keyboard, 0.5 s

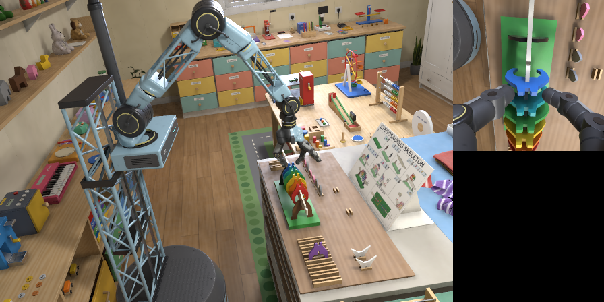R 180 876 1424, 1 100 1, 100 -1 8, 36, tips 0 -31 176, 30 113 166, 0 29 178, -30 114 165. Camera 1071, -6 48 87, 99 12 0

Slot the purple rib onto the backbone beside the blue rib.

> d6 r7 s90 z4 thumb 0 -1 0 index 0 5 -5 middle 0 2 0 ring 0 5 -5
